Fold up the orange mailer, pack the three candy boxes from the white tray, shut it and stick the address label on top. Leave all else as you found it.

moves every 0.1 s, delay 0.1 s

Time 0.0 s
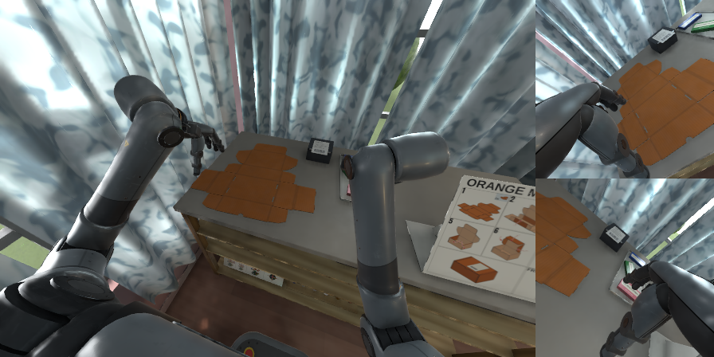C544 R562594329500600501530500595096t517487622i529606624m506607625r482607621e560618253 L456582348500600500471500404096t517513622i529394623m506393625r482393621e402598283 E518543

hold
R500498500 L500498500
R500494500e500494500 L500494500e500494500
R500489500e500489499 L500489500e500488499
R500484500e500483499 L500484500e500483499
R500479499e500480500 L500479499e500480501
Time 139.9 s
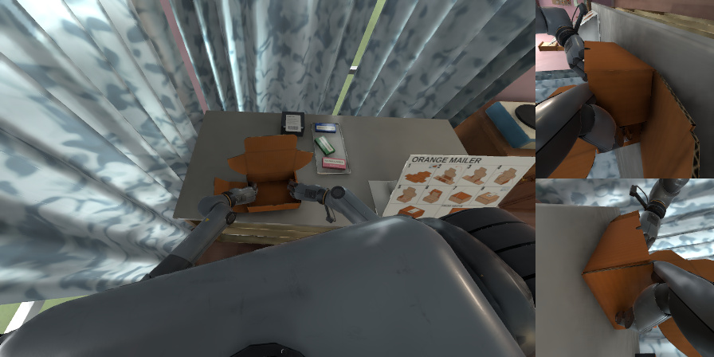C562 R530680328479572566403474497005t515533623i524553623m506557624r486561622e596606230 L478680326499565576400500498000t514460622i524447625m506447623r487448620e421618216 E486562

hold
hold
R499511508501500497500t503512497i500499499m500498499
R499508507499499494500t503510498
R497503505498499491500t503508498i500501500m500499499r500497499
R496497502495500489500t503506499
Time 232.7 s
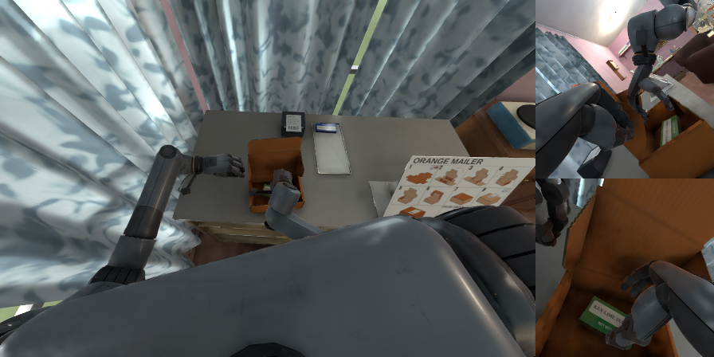C562 R507659319486599509524495597068t516505624i527589625m506589625r484589621e580617235 L473643325560579513421562493000t516459623i524448625m506449625r487449621e418614234 E486562

R513490478502515502500 L500474500
R520496478502518503500 L501486500
R528500482503518503500 L501495500
R537503488504518503500
R544504495504517502500e515485478
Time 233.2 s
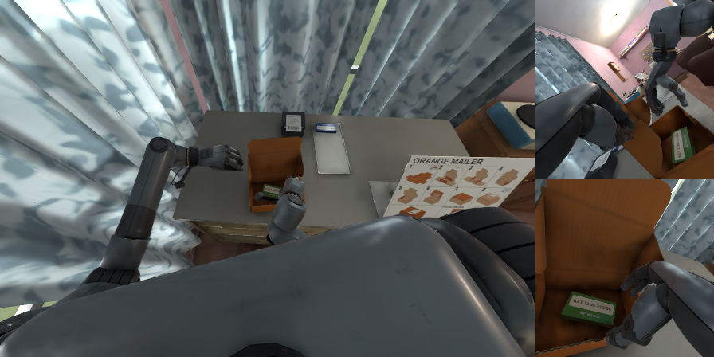C562 R520657310485597519553492584068t516505624i527589625m506589625r484589621e581612219 L474636325561578513422562493000t516459623i524448625m506449625r487449621e417614234 E486562

R547504505503514503500e518486487
R547505515503510503500e519488494
R543504527503504503500
R536501536503498502500
R526496544503492502500
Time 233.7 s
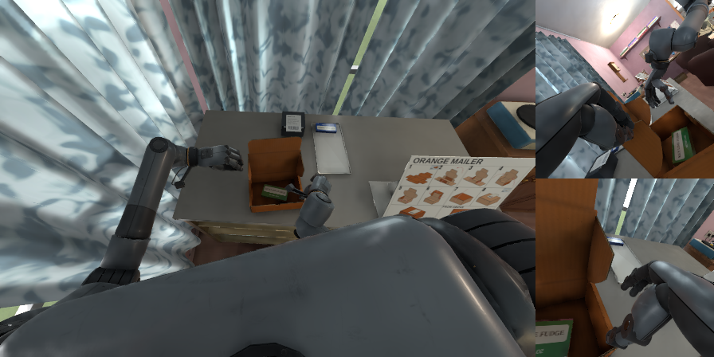C562 R543659321482595526564491576068t516505624i527589625m506589625r484589621e591606218 L474636325561578513422562493000t516459623i524448625m506449625r487449621e417614234 E486562

R516492548502487502500e524496534
R508487547501484502500e526494539
R503484544500482502500e525490540
R499482538500482502500e524487538
R498478534500482502500
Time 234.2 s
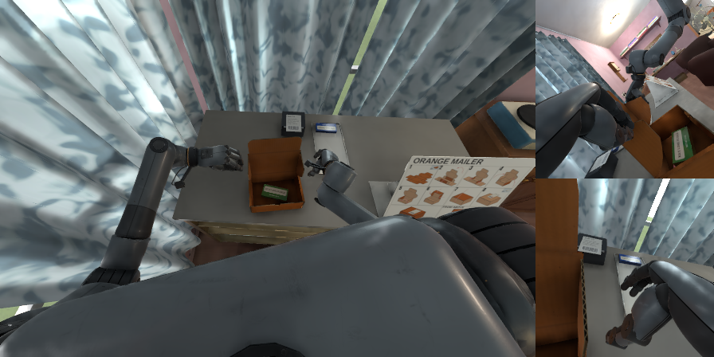C562 R547652344471594520540492591068t516505624i527589625m506589625r484589621e604602238 L473636325561578513422562493000t516459623i524448625m506449625r487449621e417614233 E486562

R497476531500482502500
R497474528499482502500
R499472524499482502500
R500471520499483502500
R500474515499486502500e518462526
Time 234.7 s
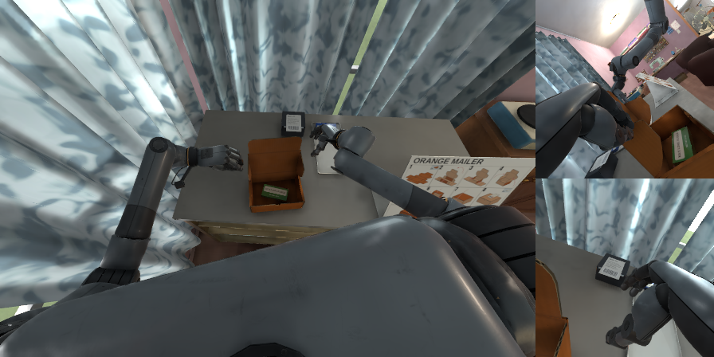C562 R546639357464593509511494599068t516505624i527589625m506589625r484589621e613591254 L474636325561578513422562493000t516459623i524448625m506449625r487449621e417614233 E486562

R501480509499490502500
R501490504499495501500
hold
R500500500500500500500
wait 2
R500503499e500504499 L499503500e500503500
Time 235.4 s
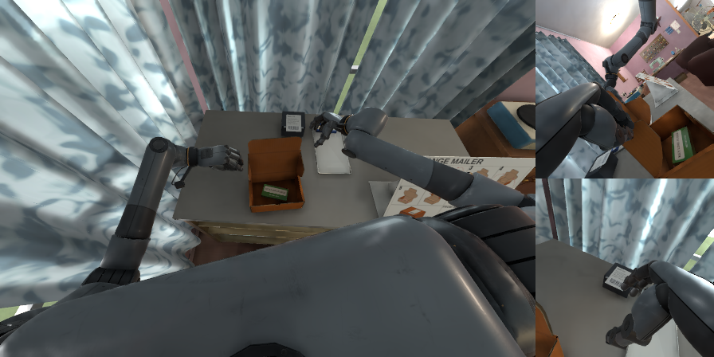C562 R546632361461592504499495600068t516505624i527589625m506589625r484589621e619578262 L474636325561578513422562493000t516459623i524448625m506449625r487449621e417614234 E486562

R500509499e500509499 L499509500e500509500
R500515500e500515500 L500515500e500515500
R500520500e500520500 L500520500e500519500
R500524500e499523500 L500524500e501521500
R500526500e499524500 L500525500e501521500
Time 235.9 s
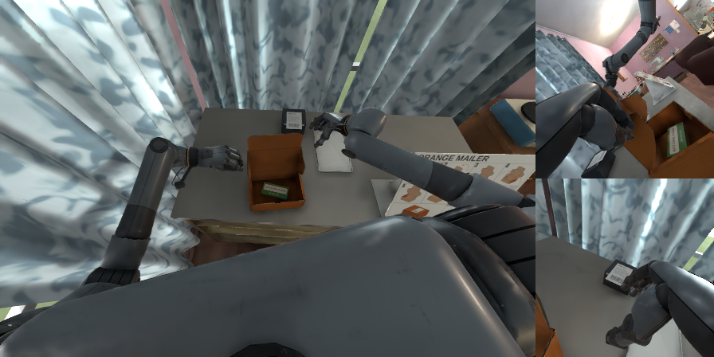C562 R546633361461592504499495600068t516505624i527589625m506589625r484589621e618580262 L473636325561578513422562493000t516459623i524448625m506449625r487449621e417615234 E486562

R500523500e499522500 L500523500e501521500
R499520500e500521500 L500520500e500521500
R500520500e500521500 L500520499e500521500
R500521500e500521500 L500521499e500521500
R500521500e500521500 L500521500e500521501
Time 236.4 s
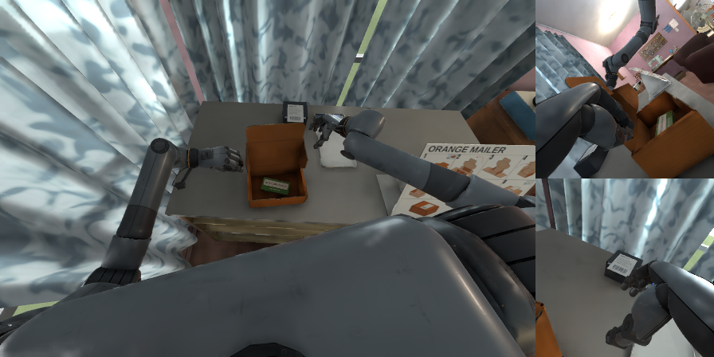C562 R546634361461592504499495600068t516505624i527589625m506589625r484589621e618581262 L473638325561578513422562493000t516459623i524448625m506449625r487449621e417615233 E486562

R500521500e500521500 L500521500e500521501
R500519500e501520500 L500519500e500521501
R500520499e500521500 L500520500e500521501
R500520499e500521500 L500520500e500521501
R500521500e500521500 L500520500e500521500
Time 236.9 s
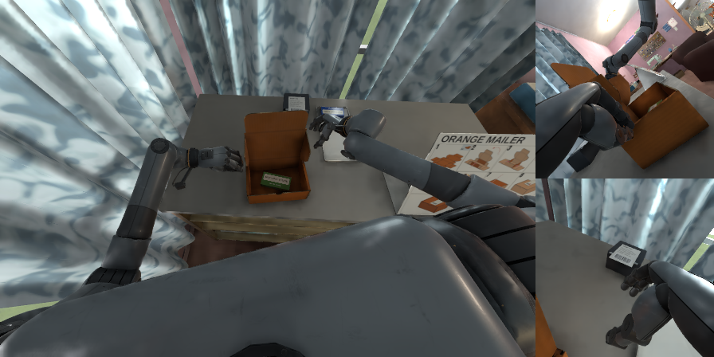C562 R546634361461592504499495600068t516505624i527589625m506589625r484589621e618579262 L473637325561578513422562493000t516459623i524448625m506449625r487449621e417614234 E486562

R500521500e500521501 L500521500e500521500
R500521500e500521500 L500521500e500521500
R500519500e500520500 L500519500e500521500
R500515500e501517501 L500515500e499520500
R500509500e502511501 L500510500e499515500
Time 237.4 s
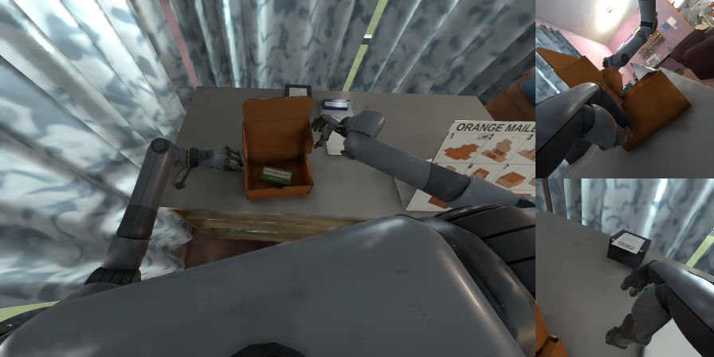C562 R546633361461592504499495600068t516505624i527589625m506589625r484589621e619580262 L473637325561578513422562493000t516459623i524448625m506449625r487449621e417615234 E486562

hold
hold
hold
hold
R500501501 L500501501
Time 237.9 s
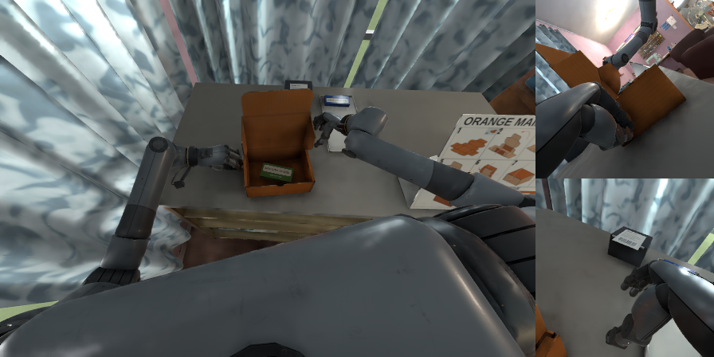C562 R546632361461592504499495600068t516505624i527589625m506589625r484589621e619578262 L473636325561578513422562493000t516459623i524448625m506449625r487449621e417614234 E486562

R504499509500500498500 L498502509499501500500
R510496520500501496500 L495502519498501499500
R517493534500501494500 L493495531495501499500
R521491543500501492500 L494488538493502499500
R523489546500502491500 L506489538491504498500
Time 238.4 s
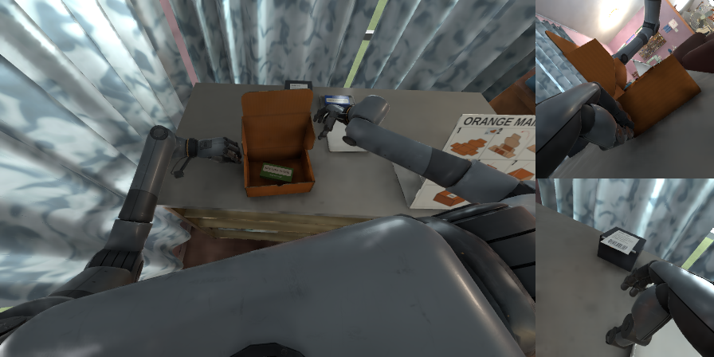C562 R552630374469595504499495600068t516505624i527589625m506589625r484589621e617576271 L471634337562578506422563491000t516459623i524448625m506449625r487449621e418609248 E486562

R524489546500502491500 L519494531490505497500
R524489546500502491500 L522497515491505498500
R524489546500502491500 L518499501493504499500
R523489546500502491500 L509500495
R522489546501502491500
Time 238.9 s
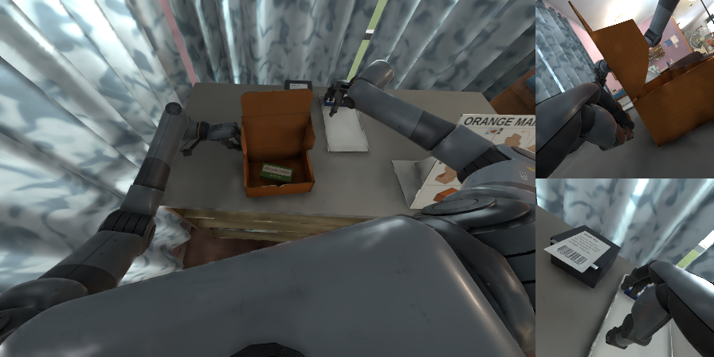C562 R565624399485599504502496600068t516505624i527589625m506589625r484589621e608574289 L479632343565575490424564488000t516459623i524448625m506449625r487449621e423604262 E486562

R523490546501502491500
R523491545500502491500
R519493537500501492500
R513494526501501494500
R507497513
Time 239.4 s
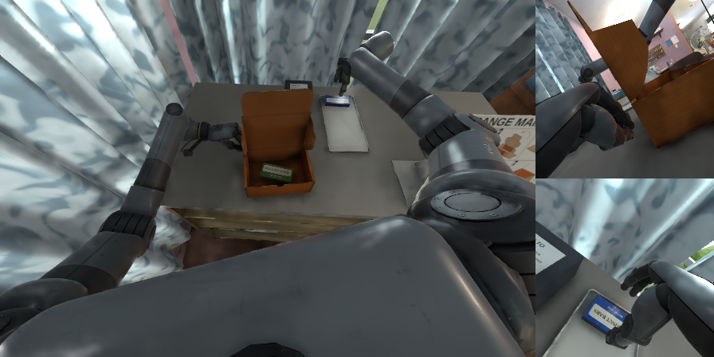C562 R576620420499600504504496600068t516505624i527589625m506589625r484589621e593571304 L479632343565575491424564488000t516459623i524448625m506449625r487449621e423604261 E486562

hold
hold
hold
hold
hold
hold
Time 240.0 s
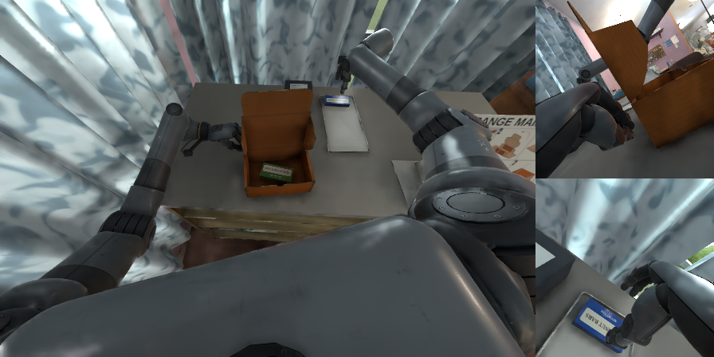C562 R577619421500600505504495600068t516505624i527589625m506589625r484589621e592571305 L479632343565575491424564488000t516459623i524448625m506449625r487449621e423604261 E486562

R500501499
hold
R500500500
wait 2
R500507500
R501515501500501500500
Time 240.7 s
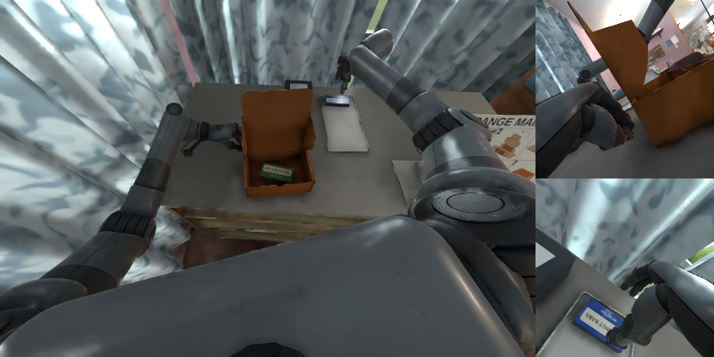C562 R577620421500600505504495600068t516505624i527589625m506589625r484589621e592572305 L479632343565575491424564488000t516459623i524448625m506449625r487449621e423604262 E486562

R502525501
R502529502500502499500
R501528501
R501520501 L500500500
R501516500
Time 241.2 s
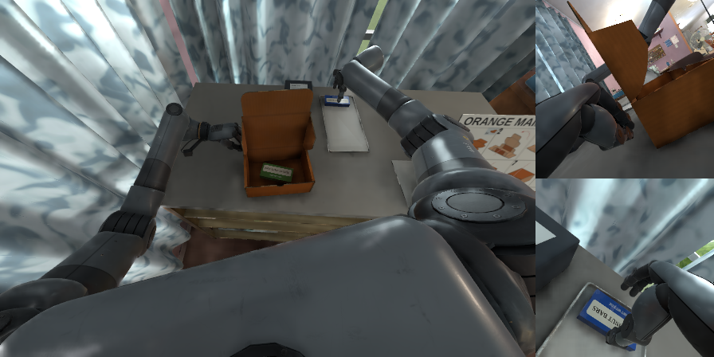C562 R577633422501600505507495600068t516505624i527589625m506589625r484589621e588576306 L479632343565575491424564488000t516459623i524448625m506449625r487449621e423604261 E486562

R500514500
R500511500
R500508500
R500505499
hold
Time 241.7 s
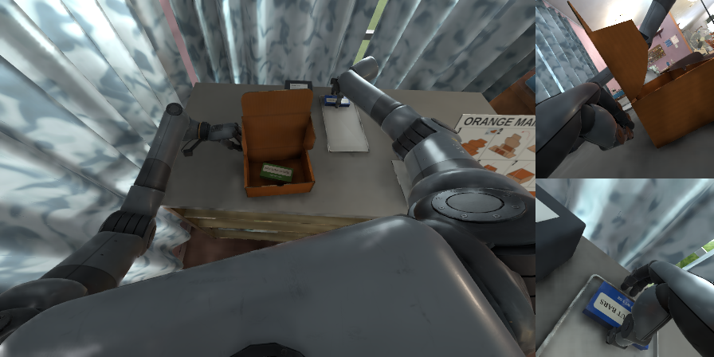C562 R578639422501600505507495600068t516505624i527589625m506589625r484589621e585578306 L479632343565575491424564488000t516459623i524448625m506449625r487449621e423604262 E486562

Rt501502500i500499500m500499500r500496500
Rt501506500i500497500m500498500r500495500
hold
Ri500497500m500497500r500497500
Rt500505500i500496500m500496500r500497500
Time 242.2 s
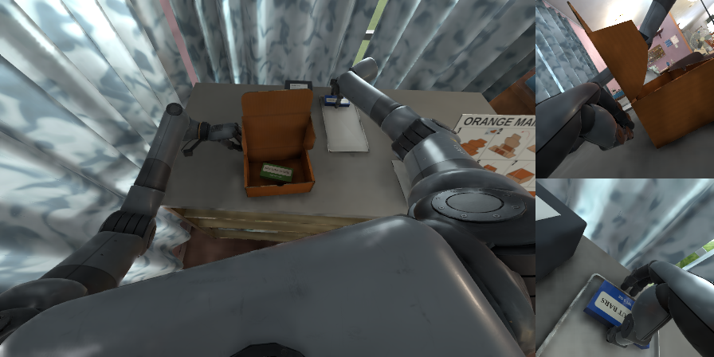C562 R578639422501600505507495600064t517508624i527588625m506589625r484585621e586578306 L479632343565575491424564488000t516459623i524448625m506449625r487449621e423604262 E486562

Rt500505500i500496500m500496500r500496500
Ri500496500m500496500r500499500
Rt500505500i500496500m500496500r500499500
Ri500496500m500496500
Rt500504500i500495500m500495500
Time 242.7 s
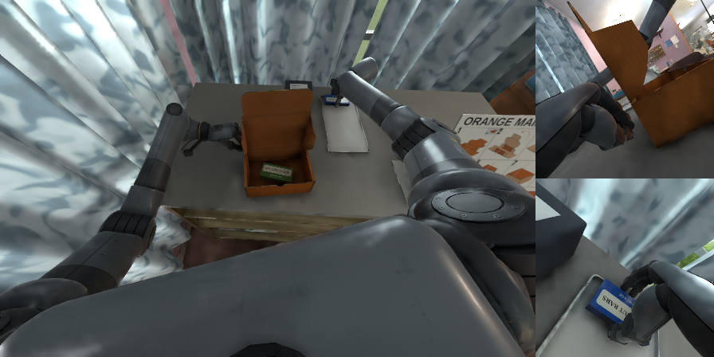C562 R578639422501600505507495600057t517512624i527585625m506586625r484583621e585578306 L479632343565575491424564488000t516459623i524448625m506449625r487449621e423604262 E486562

Rt500504500
Rt500503500i500497500m500497500
R500500500t500501500i500499500m500499500
R500498500t500499500i500502500m500502500r500501500
R500496499t500498500i500503500m500503500r500502500
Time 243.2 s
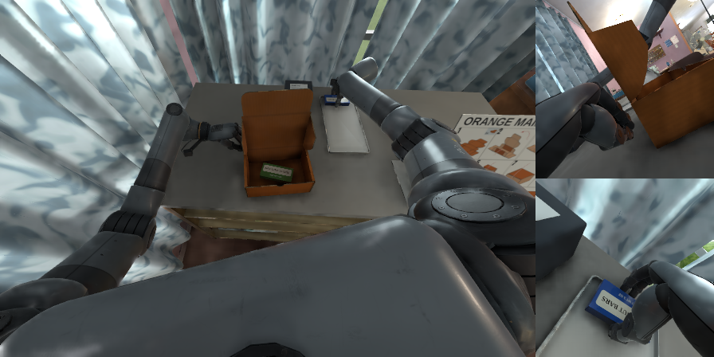C562 R577639422501600505506495600056t516512624i527584625m506585625r484583621e586578306 L479632343565575491424564488000t516459623i524448625m506449625r487449621e423604262 E486562

R500495498t500498500i500504500m500504500r500503500
R500496496t500497500i500504500m500504500r500503500
R499498494t500494500m500502500r500504500
R500500492i500501500
R499500490e513499492
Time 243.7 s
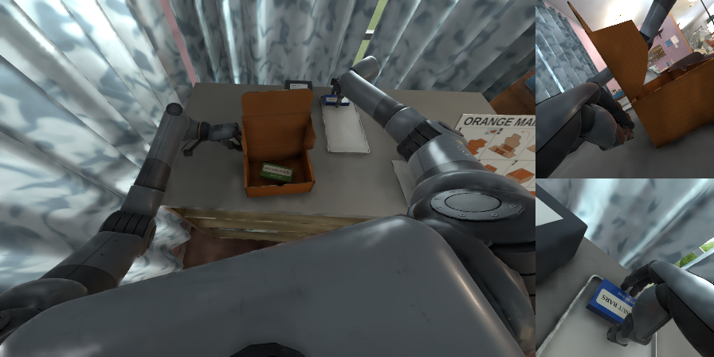C562 R577637420501600505507495600065t516508624i527589625m506589625r484588621e588578305 L479632343565575491424564488000t516459623i524448625m506449625r487449621e423604262 E486562

R499500491
R500501492t501499500
R500503496
R500504498
R500503500
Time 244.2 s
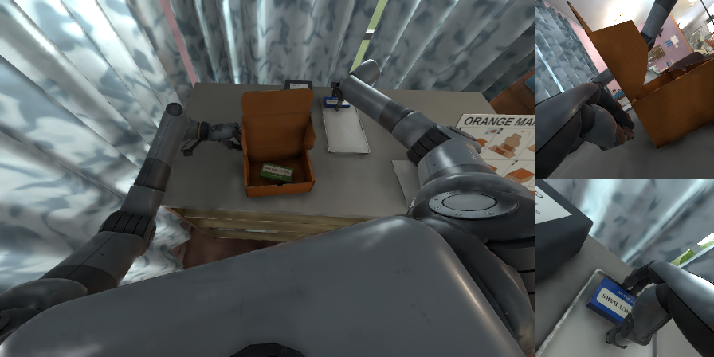C562 R577638416501600505507495600067t517505624i527589625m506589625r484589621e593579302 L479632343565575491424564488000t516459623i524448625m506449625r487449621e423604262 E486562

hold
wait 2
Rt500504500i500495500m500494500r500495500
Rt500510500i499490500m500489500r501490500
Rt500511500i499489500m500488500r501489500
Rt500510500i499489500m500488500r501488500
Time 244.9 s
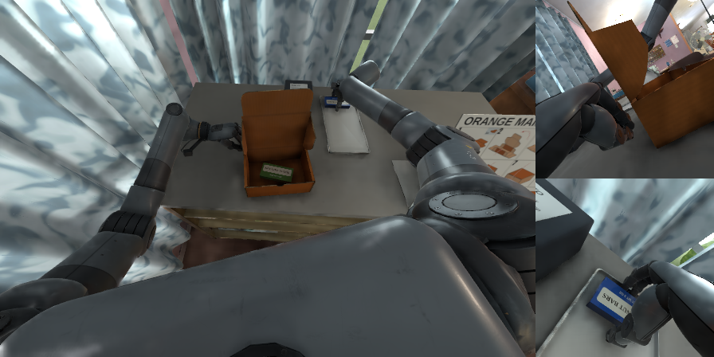C562 R577638416501600505507495600055t517510624i527582625m506582625r484582621e592579302 L479632343565575491424564488000t516459623i524448625m506449625r487449621e423604261 E486562

Rt500498500i500499500m500500499r500494500
Rt500505499i500499499m500500499r500499499
Rt500512499i500497499m500500499r500499499
Rt500517498i500495499m500497499
Rt500514499i500494500r500499500
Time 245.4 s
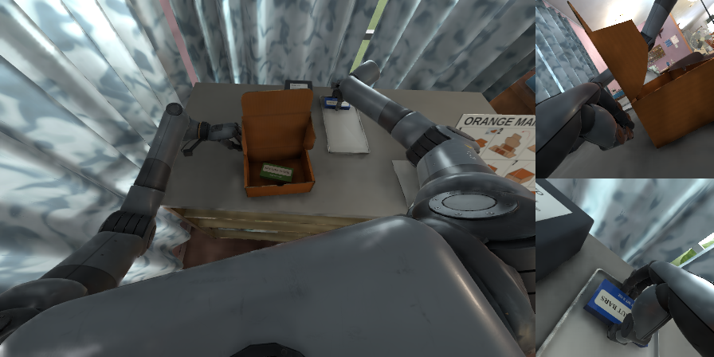C562 R577638416501600505507495600051t517512624i526579624m506579624r485578621e592579302 L479632343565575491424564488000t516459623i524448625m506449625r487449621e423604261 E486562

Rt500516498i499491499m500494499
hold
hold
R499495500t501515498 L490496495502497500500
R499490500 L480492490504494499500
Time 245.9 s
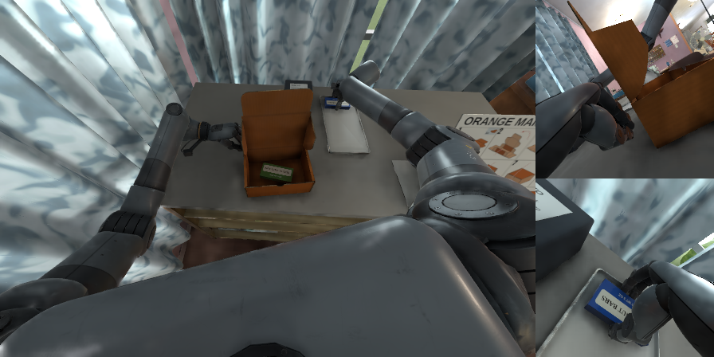C563 R577638416501600505507495600050t517513624i526579625m506579624r485579621e592578301 L478631343565576493424564488000t516459623i524448625m506449625r487449621e422605259 E486562

R500483499 L474487479507491498500
R499480497 L474483470510488498500
R493480490502503500500 L481482462511486498500
R487483483503506499500 L489482457509485497500
R485488480503506499500 L491483453506484498500
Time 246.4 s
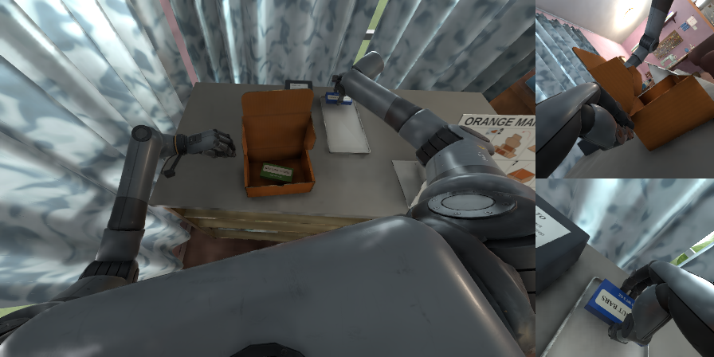C562 R574629413502600507511493599050t517512624i526579625m506579624r485579621e598577298 L467623327566573520430569482000t516459623i524448625m506449625r487449621e416614230 E486562

R487492483503506499500 L488484454503484499500
R492497490 L485490464499487500500
L484496476497491500500
L490499489
hold
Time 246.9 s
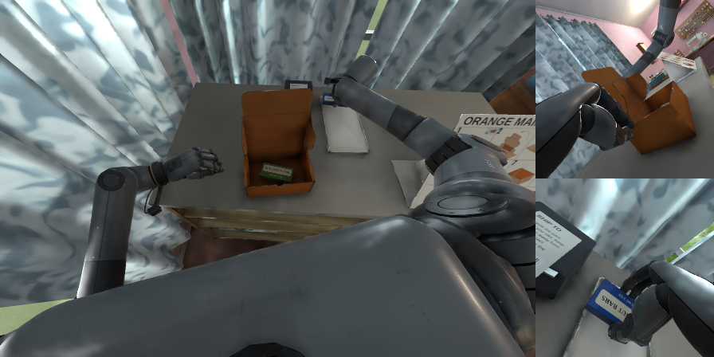C562 R571627408503599510516490598050t517512624i526579625m506579624r485579621e600578295 L461618311560573533435568468000t516459623i524448625m506449625r487449621e417614204 E486562

hold
L500500500
B499500500
B491500500
B476500500
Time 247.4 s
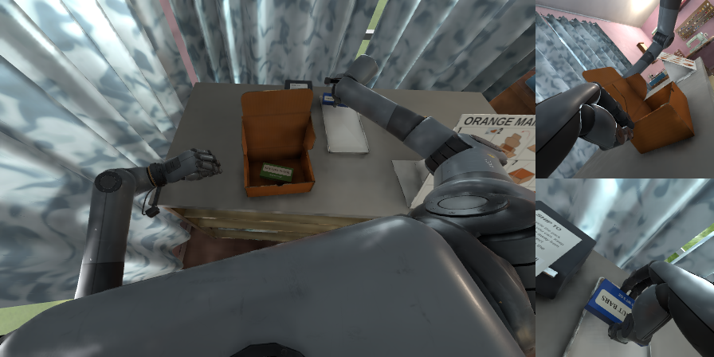C563 R571627408503599510516490598050t517512624i526579625m506579624r485579621e600578295 L461618311560573533435569468000t516459623i524448625m506449625r487449621e417614204 E486562

B460500500
B450500499
B447500499
B452500499
B464500500
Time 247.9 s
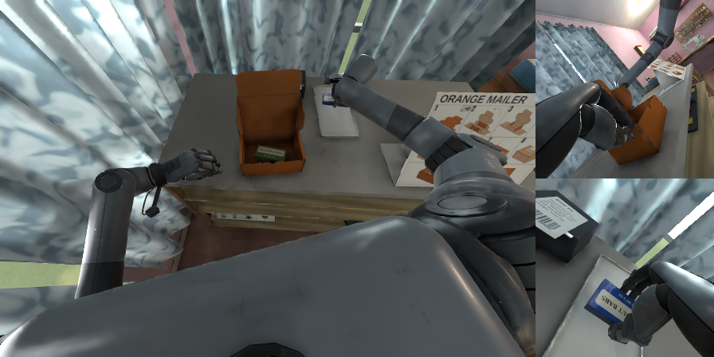C562 R571627409503599510516490598050t517512624i526579625m506579624r485579621e600578296 L460618312560573533435569468000t516459623i524448625m506449625r487449621e417615205 E486562

B480500500
Rt502515498i500492499m500494499
L499502503499500500500
hold
hold
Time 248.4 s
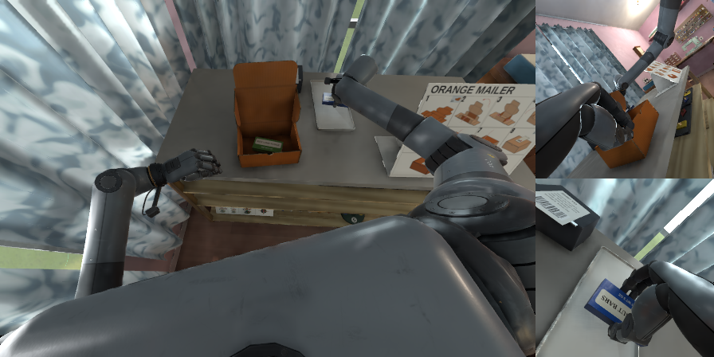C563 R571628408503600510516490598050t517512623i526579624m506578624r485579621e601578294 L461618311560573533435568467000t516459623i524448625m506449625r487449621e417614203 E486562

hold
hold
hold
hold
R496491494500499500500
